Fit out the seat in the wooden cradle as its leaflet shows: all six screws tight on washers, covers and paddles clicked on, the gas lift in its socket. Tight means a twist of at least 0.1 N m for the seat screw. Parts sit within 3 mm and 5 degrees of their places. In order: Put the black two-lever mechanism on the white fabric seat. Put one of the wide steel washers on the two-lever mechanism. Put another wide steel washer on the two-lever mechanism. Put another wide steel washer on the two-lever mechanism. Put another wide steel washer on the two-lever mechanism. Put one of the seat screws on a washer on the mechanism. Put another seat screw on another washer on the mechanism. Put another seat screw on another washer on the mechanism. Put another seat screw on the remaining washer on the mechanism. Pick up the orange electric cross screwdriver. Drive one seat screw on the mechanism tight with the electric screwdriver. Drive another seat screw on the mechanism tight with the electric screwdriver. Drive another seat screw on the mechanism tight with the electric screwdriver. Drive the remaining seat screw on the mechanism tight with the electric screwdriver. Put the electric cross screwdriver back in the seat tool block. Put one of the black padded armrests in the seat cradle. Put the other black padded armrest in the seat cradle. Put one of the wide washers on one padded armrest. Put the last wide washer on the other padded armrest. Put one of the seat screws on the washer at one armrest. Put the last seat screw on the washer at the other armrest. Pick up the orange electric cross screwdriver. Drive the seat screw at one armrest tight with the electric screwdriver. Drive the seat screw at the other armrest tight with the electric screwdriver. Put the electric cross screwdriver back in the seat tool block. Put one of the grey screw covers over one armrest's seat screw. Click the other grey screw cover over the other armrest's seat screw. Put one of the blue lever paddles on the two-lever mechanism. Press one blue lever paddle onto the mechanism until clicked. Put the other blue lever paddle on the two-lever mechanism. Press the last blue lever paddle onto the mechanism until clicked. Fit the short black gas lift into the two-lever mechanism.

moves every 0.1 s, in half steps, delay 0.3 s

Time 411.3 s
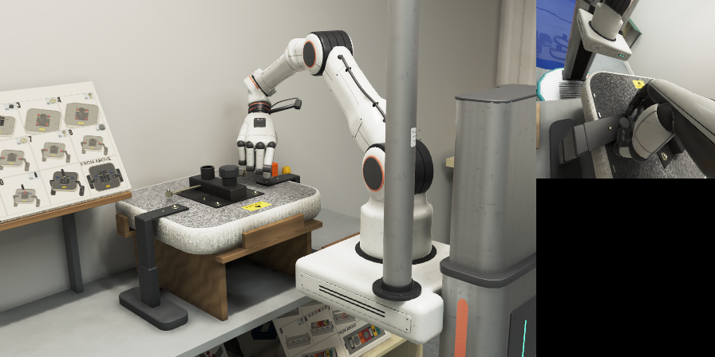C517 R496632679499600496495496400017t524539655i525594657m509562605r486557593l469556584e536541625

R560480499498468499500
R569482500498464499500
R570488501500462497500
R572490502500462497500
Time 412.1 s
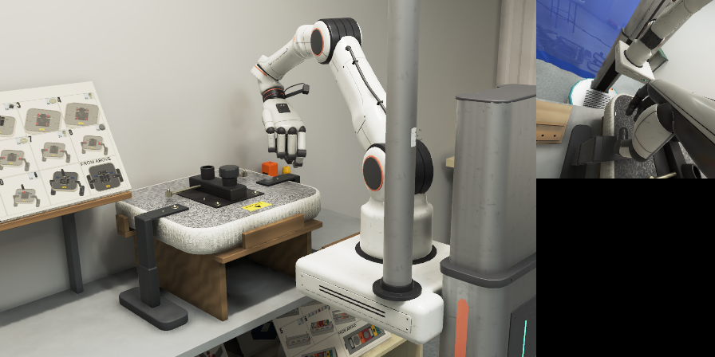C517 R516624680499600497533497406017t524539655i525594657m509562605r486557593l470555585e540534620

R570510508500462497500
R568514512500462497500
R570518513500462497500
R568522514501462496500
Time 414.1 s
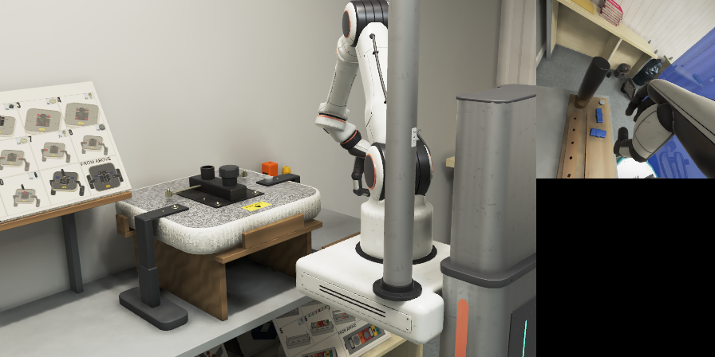C517 R581658704504600500597496524017t524539655i525594657m509562605r486557593l470555585e558526615

R545544530503462500500
R547542531503464500500
R548542532504462501500
R547540531504462501500
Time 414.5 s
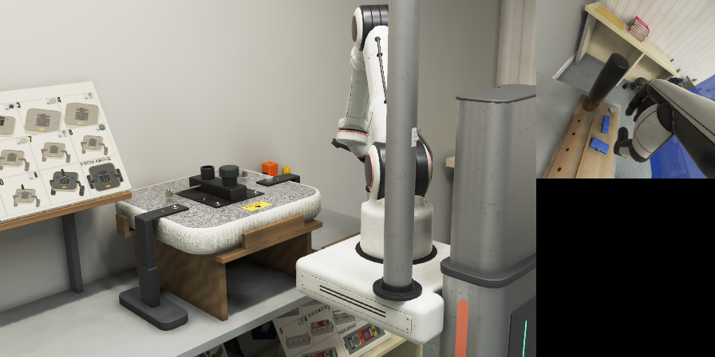C517 R589667710504600502588496548017t524539655i525594657m509562605r486557593l470555585e563529618

R544538529504466501500
R540534526504468501500
R532528520503474500500
R522518513503484500500
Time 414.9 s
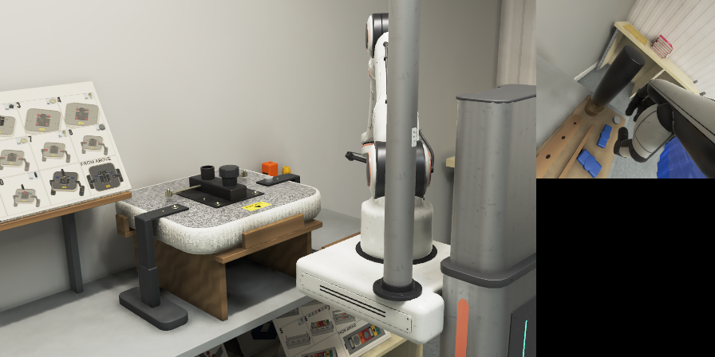C517 R601677719503600503568496573017t524539655i525594657m509562605r486557593l470555585e573535625

R510508507503492500500
R504500501
hold
R498498499502500501500
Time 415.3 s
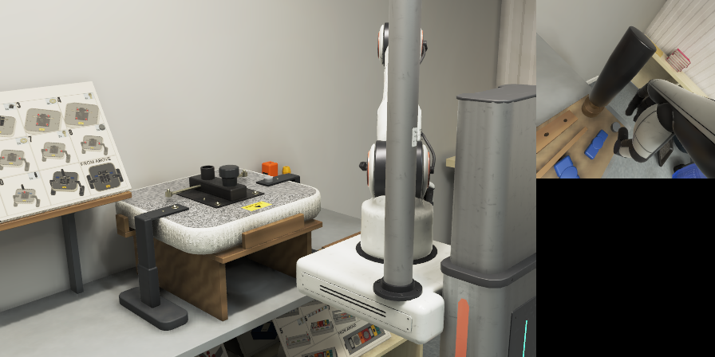C517 R607682723503600504556495583017t524539655i525594657m509562605r486557593l470555585e578539628

R498498499
hold
R500502497
R498510499
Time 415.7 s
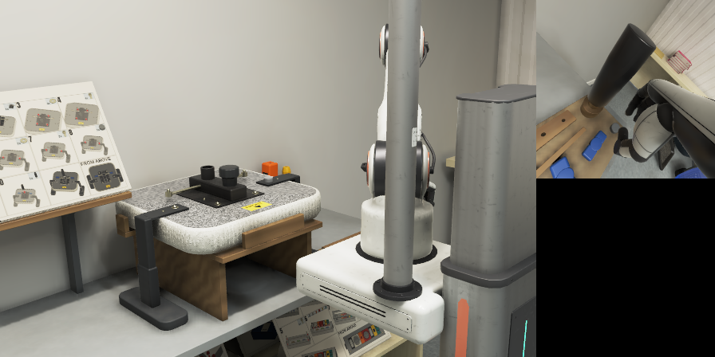C517 R607683723502600505554495584017t524539655i525594657m509562605r486557593l470555585e579539628

R498522499
R500536500
R500542497
R498534499
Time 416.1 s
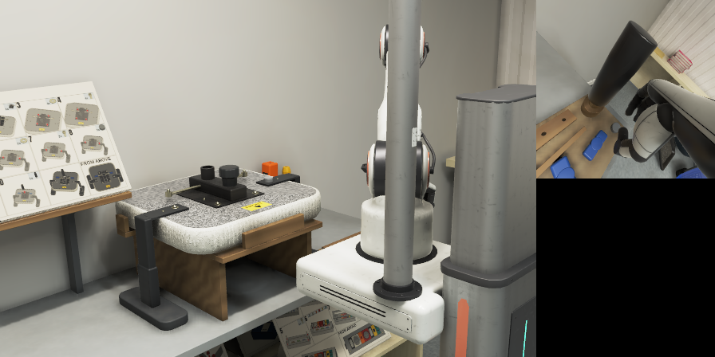C517 R607685723502600505554495584017t524539655i525594657m509562605r486557593l470555585e579541629

R500524500
R500518500
R500510497
hold
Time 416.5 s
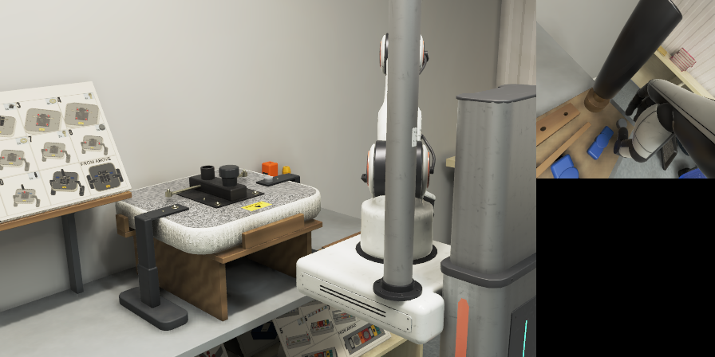C517 R607692723502600504554495584017t524539655i525594657m509562605r486557593l470555585e580545632

hold
hold
Rt500505500i500495500
hold
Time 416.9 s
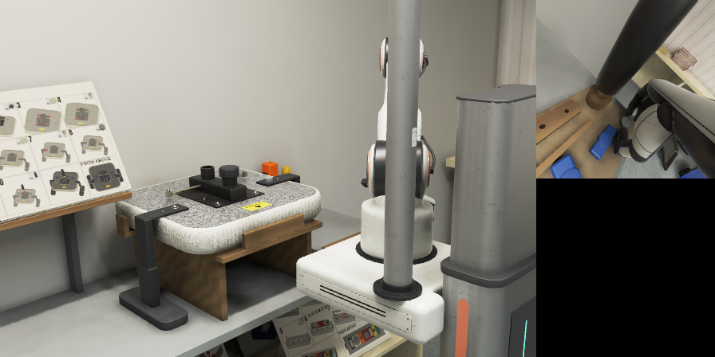C517 R607695723502600505554495584017t524539655i525594657m509562605r486557593l470555585e580547634

Ri500495500
Rt500502500i501494500
hold
Rt500498499i500499499
Rt500501498i500498498m500500498r500500499l500501498
